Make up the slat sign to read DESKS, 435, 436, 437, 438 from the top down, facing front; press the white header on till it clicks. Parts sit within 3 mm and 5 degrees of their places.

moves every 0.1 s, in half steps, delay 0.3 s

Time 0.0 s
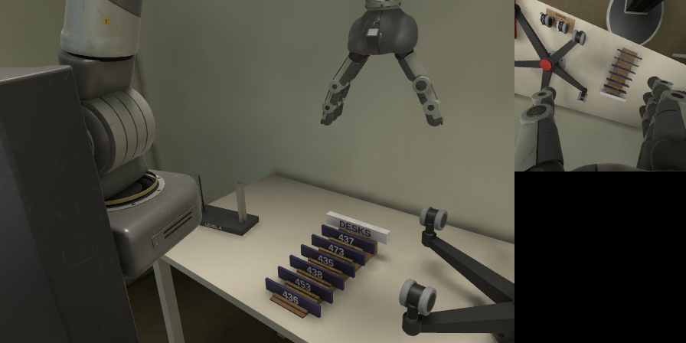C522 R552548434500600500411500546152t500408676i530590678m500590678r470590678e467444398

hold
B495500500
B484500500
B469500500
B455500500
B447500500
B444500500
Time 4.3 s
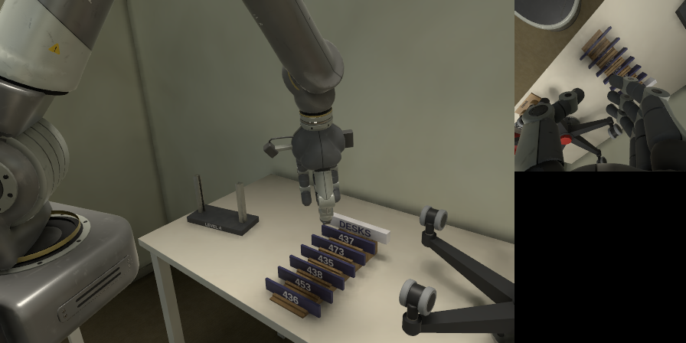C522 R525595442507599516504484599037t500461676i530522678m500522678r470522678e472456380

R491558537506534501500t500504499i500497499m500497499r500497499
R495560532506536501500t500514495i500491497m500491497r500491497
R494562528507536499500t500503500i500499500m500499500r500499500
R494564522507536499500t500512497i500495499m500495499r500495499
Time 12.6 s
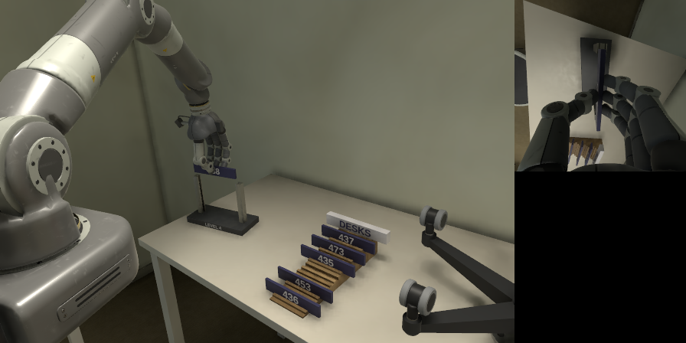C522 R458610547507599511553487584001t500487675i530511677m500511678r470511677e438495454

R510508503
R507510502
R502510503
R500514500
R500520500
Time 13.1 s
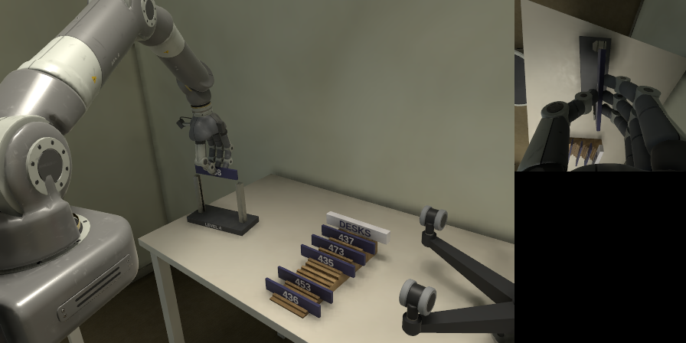C522 R459612547506599511553487584001t500487675i530511677m500511678r470511677e439496454

R500530500
R500536500
R500548500
R499562498
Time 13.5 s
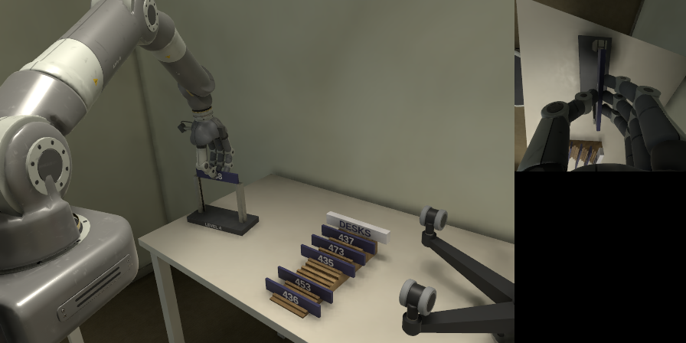C522 R459615548506599511553487584001t500487675i530511677m500511678r470511677e439498455

R500574500
R500578500
R500574500
R500564500
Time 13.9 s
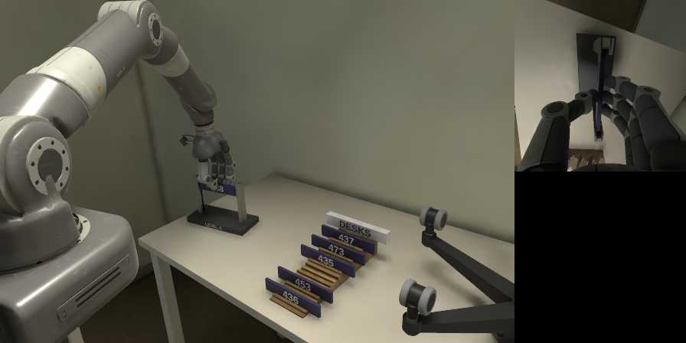C522 R459627548506599511553488584001t500487675i530511677m500511678r470511677e440505457

R500550500
R500536497
R500520500
R500512500
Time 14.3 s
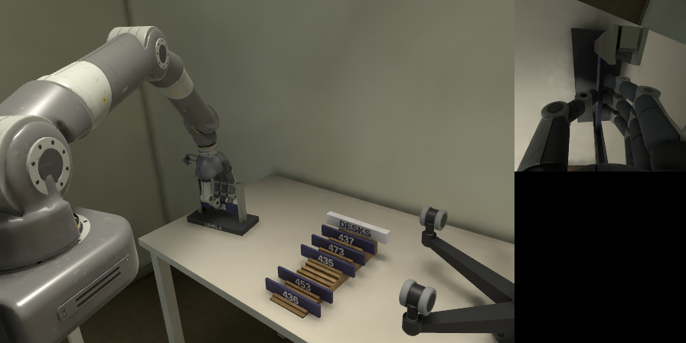C522 R459643548506599510553488584001t500487675i530511677m500511678r470511677e440516461

hold
R500502497501500502500
hold
hold
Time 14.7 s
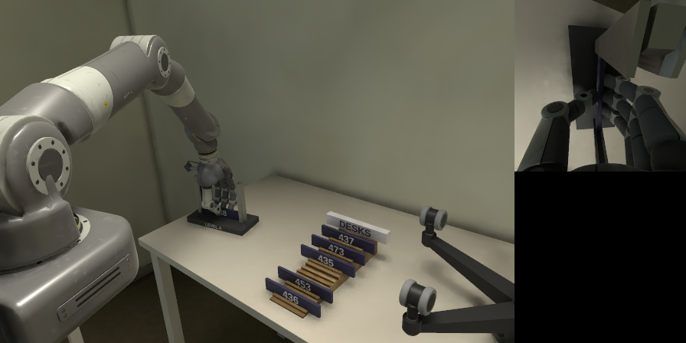C522 R459647548507599511553487584001t500487675i530511677m500511678r470511677e440520461

Rt500527485i500484493m500484493r500484493
R500502500t500510496i500495498m500494498r500494498
Rt500499500i500501500m500501500r500501500
Rt500498500i500502500m500502500r500502500
Rt500497500i500503500m500503500r500503500
Ri500503500m500503500r500503500
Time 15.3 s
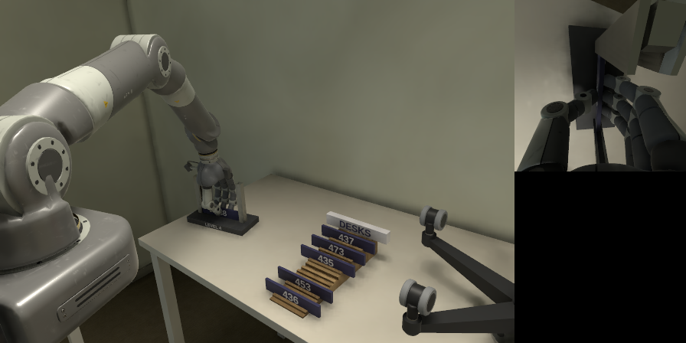C522 R459647548506599512553487584003t500485675i530512678m500512678r470512678e441520461

Rt500498500
Ri500502500m500503500r500502500
Ri500502500r500502500
Rt500498500r500502500
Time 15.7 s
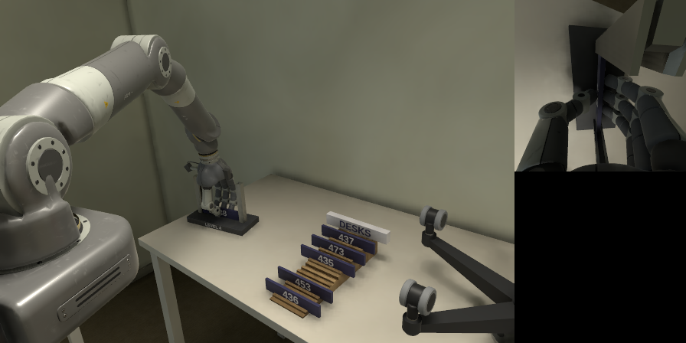C522 R459647548506599511553487584009t500483675i530515678m500515678r470515678e441520461

Rm500501500
Ri500501500
hold
R500498500
R500488500
R500474500
R500456500
R502440499
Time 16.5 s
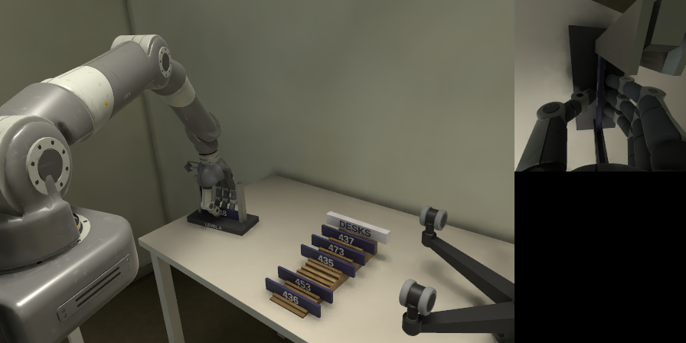C522 R459647548506599512553487584014t500480675i530518678m500517678r470517678e441520461

R502422499
R502410499
R503400495
R513400490
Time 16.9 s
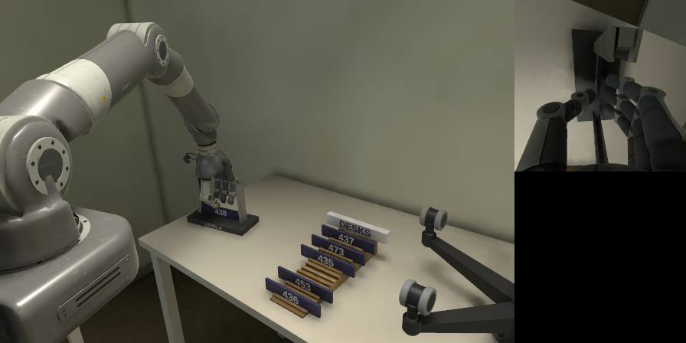C522 R459638548506599512553487584014t500480675i530518678m500517678r470517678e441513460

R541426471499502498500
R569460451500504497500
R584488439502506499500
R589502435503506498500
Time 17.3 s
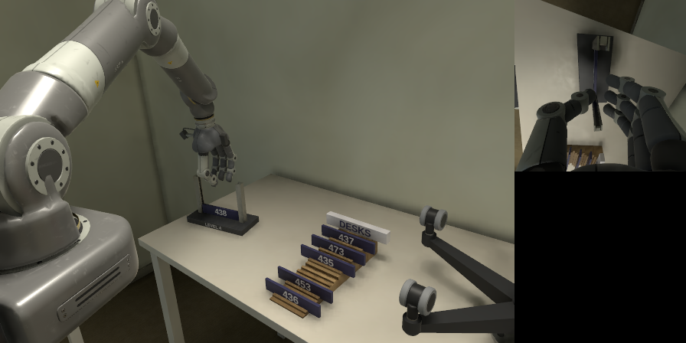C522 R460617547506599512553486584014t500480675i530518678m500517678r470517678e440498455

R589510435503506498500
R586510435503508498500
R589508435503508498500
R589508435502506496500e547486466
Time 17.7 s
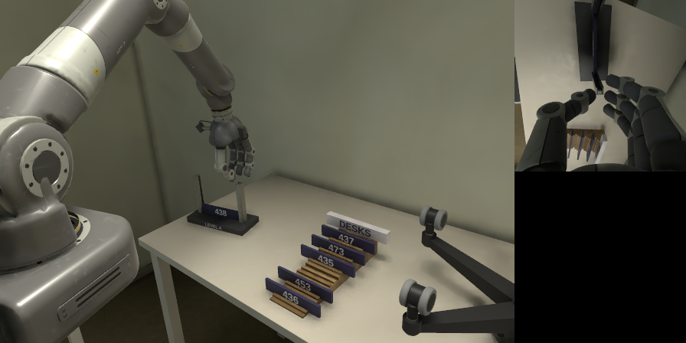C522 R477613535509599514555484582014t500480675i530518678m500517678r470517678e448488447

R587508437502506496500
R586510435503508498500
R587510437505508496500
R589510435505506496500
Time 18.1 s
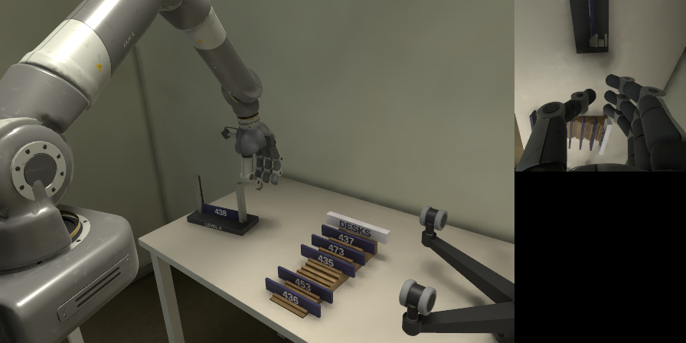C522 R497615521511598516559481578014t500480675i530518678m500517678r470517678e458484440

R589508435503506498500
R589508435502508496500
R587510437503508495500
R586512438505506496500
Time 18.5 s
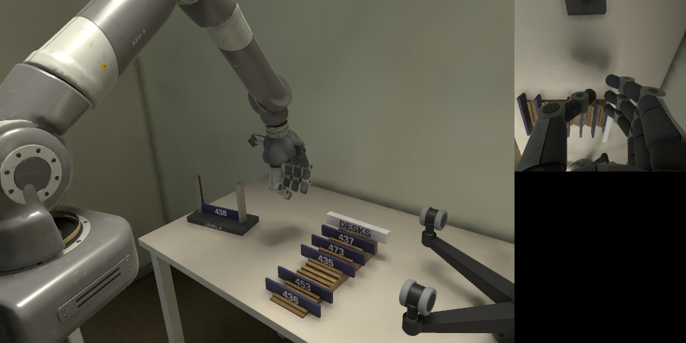C522 R516617507515597518563477574014t500480675i530518678m500517678r470517678e468483433

R577518442503504498500
R564526452
R542536469500502500500
R525540483
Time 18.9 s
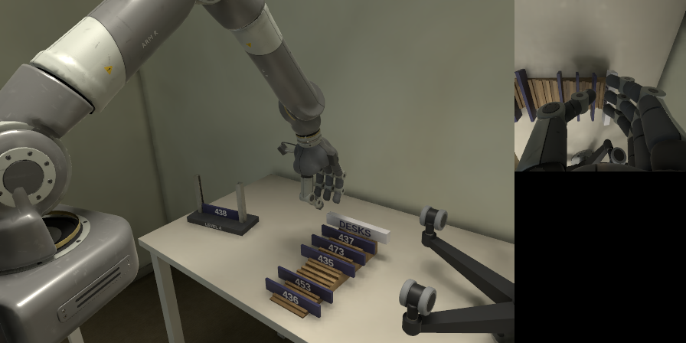C522 R536619493518596520566473570014t500480675i530518678m500517678r470517678e478484425

R511536491
R503526498
R500514500
R500506500
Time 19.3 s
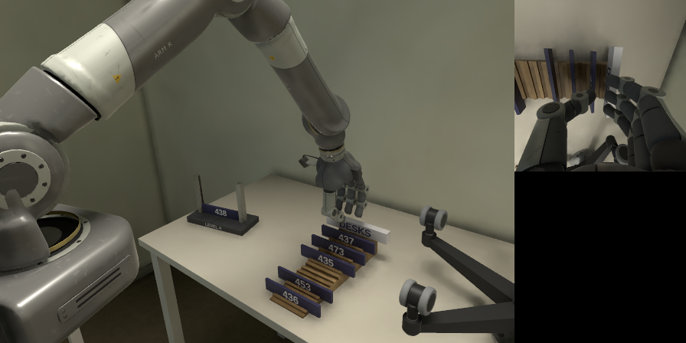C522 R546626485518596520567473569014t500480675i530518678m500517678r470517678e486489421

hold
hold
hold
hold
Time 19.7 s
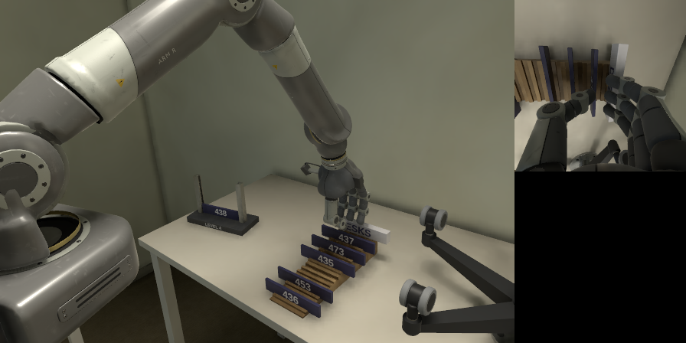C522 R547630485519596520567473569014t500480675i530518678m500517678r470517678e487492422

hold
R499512498
R500522497500500497500
R500528497
R499528498
R499526498
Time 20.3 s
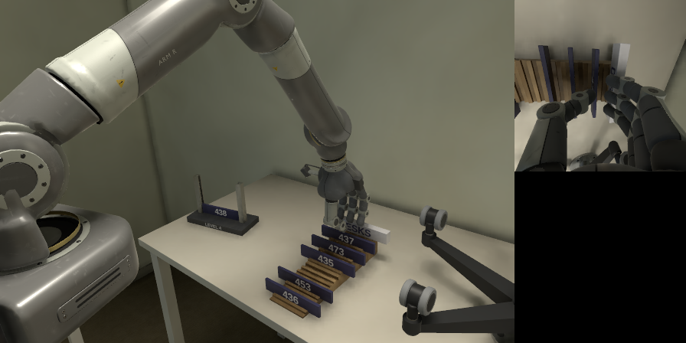C522 R547632485519596520567473569014t500480675i530518678m500517678r470517678e487493422

R499522498
R498518497
R495514497
R496508498
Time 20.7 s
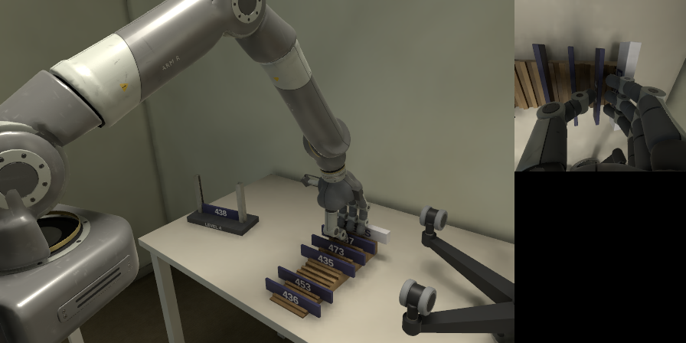C522 R547638484520596520567472569014t500480675i530518678m500517678r470517678e488497424

hold
hold
Rt500503500i500496500m500496500r500496500
Rt500504500i500495500m500495500
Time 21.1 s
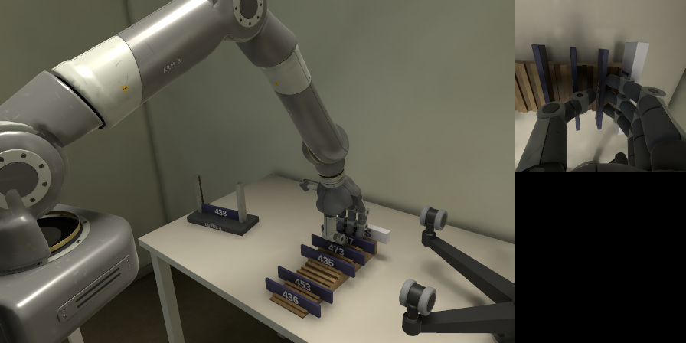C522 R546640484520596520567472569014t500480675i530518678m500517678r470517678e488498425

Rr500496500
Rt500504500i500495500m500495500r500495500
Rt500504500i500495500m500495500
Rt500499500i500499500m500499500r500495500
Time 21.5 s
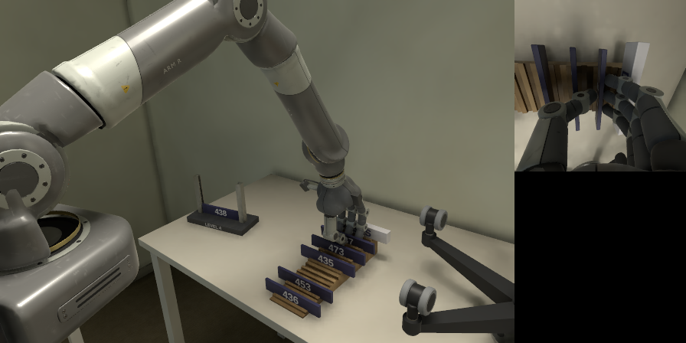C522 R546640484520596520567472569007t500483675i530514678m500514678r470514678e488498425

Rt500507497i500496498m500496498r500497498
Rt500522489i500489495m500489495r500490495
Rt500535479i500482491m500482491r500484491
Rt500537477i500480490m500480490r500481491
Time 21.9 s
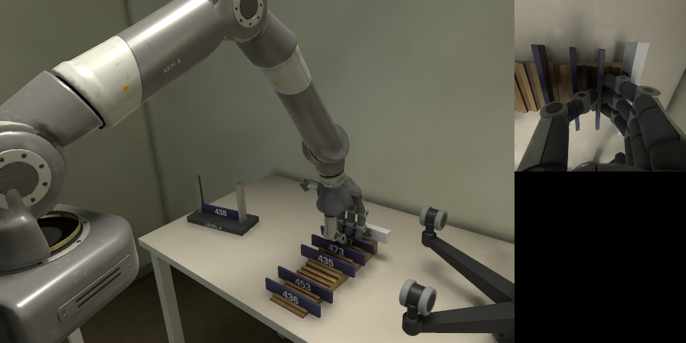C522 R546640484520596520567472569005t500483676i530512679m500512679r470511678e488498425

Ri500479490
Rm500480490
Rr500481491
hold
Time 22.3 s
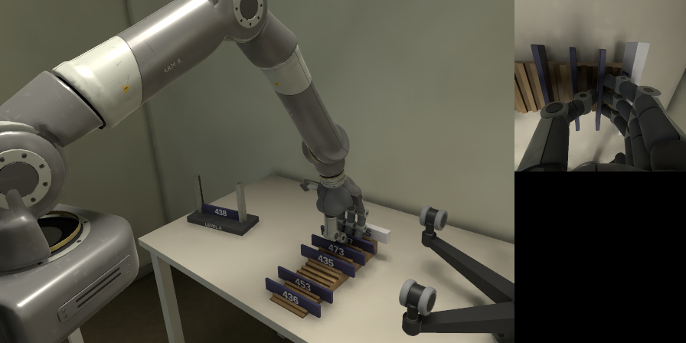C522 R546640484520596520567472569001t500486674i530511677m500511677r470510677e488498425

hold
R500492500
R499480498
R499464498
R500450500
R495432504498498501500
R489418511497496502500
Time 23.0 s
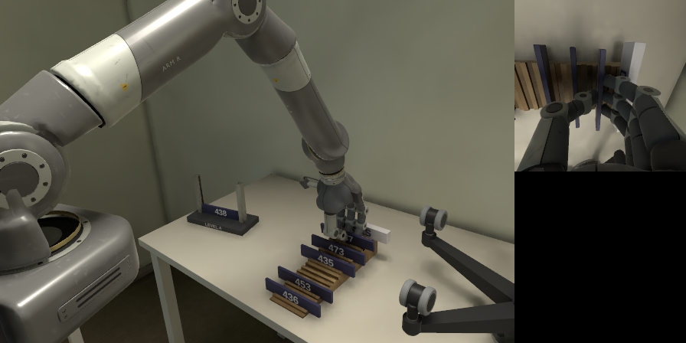C522 R546638484520596520567472569001t500486674i530511677m500511677r470510677e488497424

R472412522495494504500
R455416533495492504500
R439434545494494505500
R428454557494494505500
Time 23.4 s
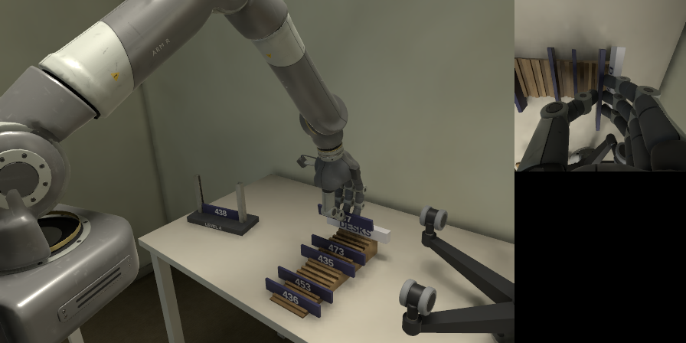C522 R543620486518596519565474571001t500486674i530511677m500511677r470510677e482484421

R418476564495492504500
R414492565495492504500
R414500565495492504500
R415502564495494504500
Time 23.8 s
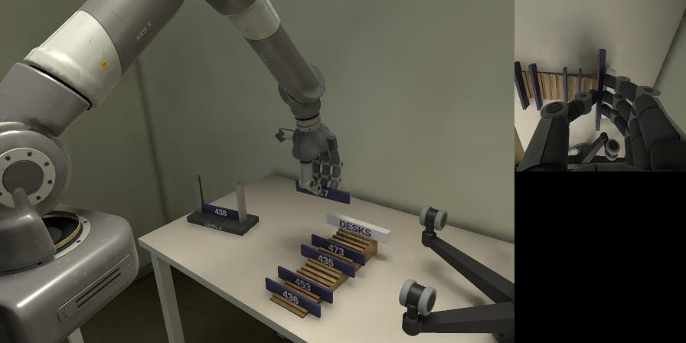C522 R530609496515597517562478575001t500486674i530511677m500511677r470510677e474479423

R414502565494494505500
R414502565494492505500e472518535
R414500565495492504500
R415500564498492504500
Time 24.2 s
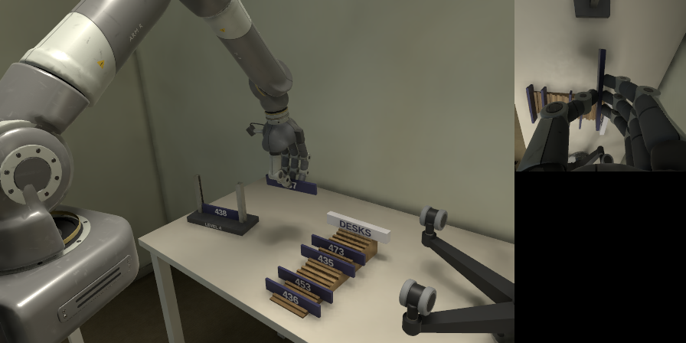C522 R511609510511598514559482579001t500486674i530511677m500511677r470510677e465480432

R414502565497492505500
R414502565495494504500
R413502563497496502500
R414502562
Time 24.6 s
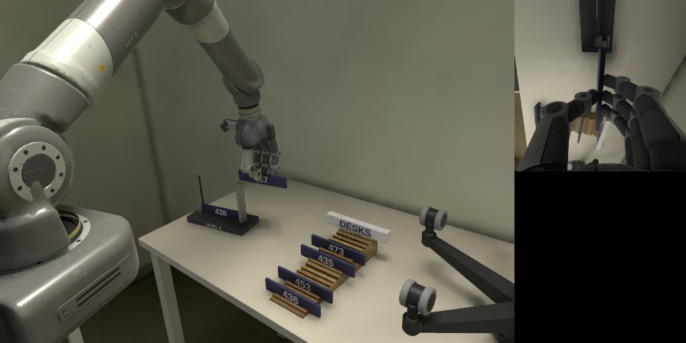C522 R492609524508599511554487583001t500486674i530511677m500511677r470510677e458484440

R423500558
R433502550
R445500540t500534479
R456500532
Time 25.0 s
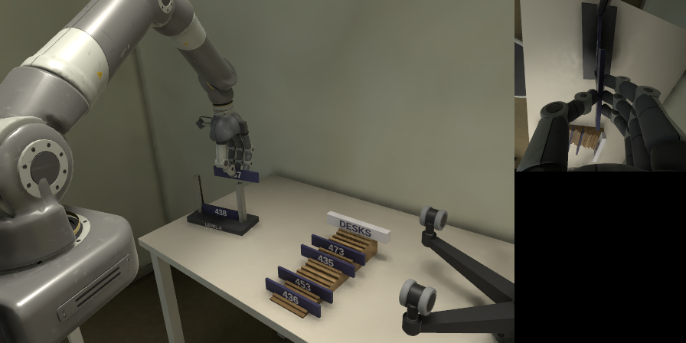C522 R471610539506599508552490585001t500486674i530511677m500511677r470510677e447492450

R470500523
R481500515
R491500507
R494500505
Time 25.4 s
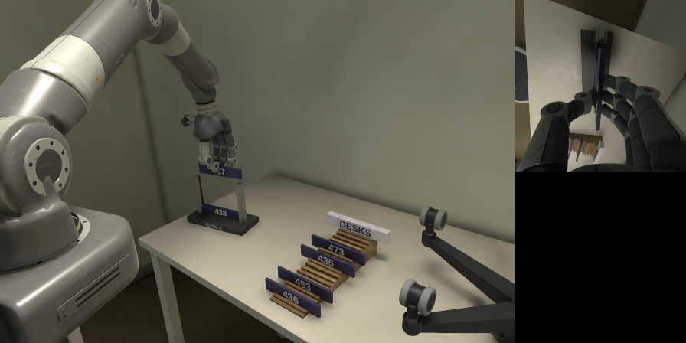C522 R461610546506599508552490585001t500486674i530511677m500511677r470510677e442496453

hold
R500500500500498500500
hold
hold
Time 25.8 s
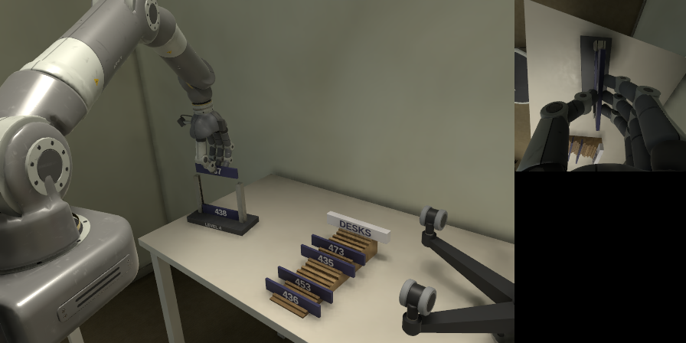C522 R459610548506599509552490585001t500486674i530511677m500511677r470510677e440498454

R499498498
hold
hold
hold
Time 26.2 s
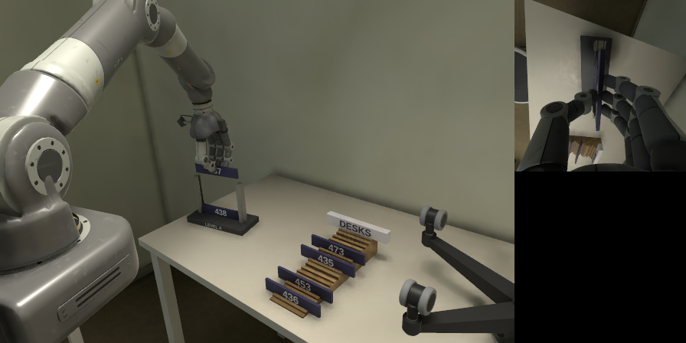C522 R459610548506599509552490585001t500486674i530511677m500511677r470510677e440498454

R501508502500502500500
R501516502501502502500
R501522502
R500522500
R500528500
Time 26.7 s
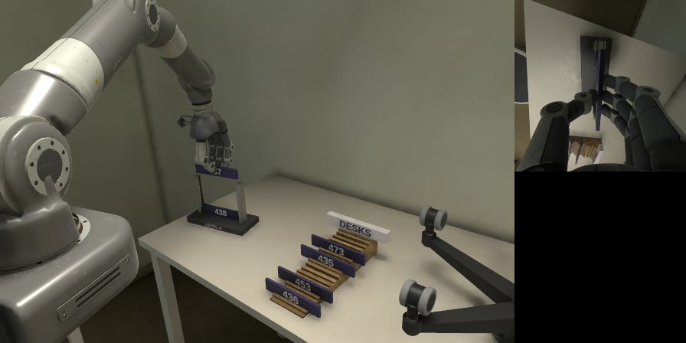C522 R459612548505599509552490585001t500486674i530511677m500511677r470510677e440499455

R500538500
R500554500
R500564500
R499568498
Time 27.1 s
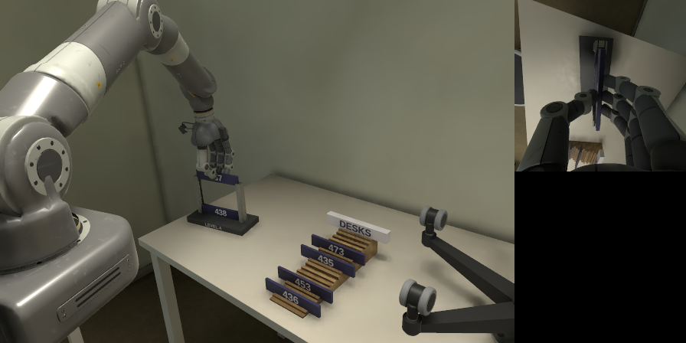C522 R459617548505599509552490585001t500486674i530511677m500511677r470510677e441501456

R500564500
R500552500
R500536500
R500522500
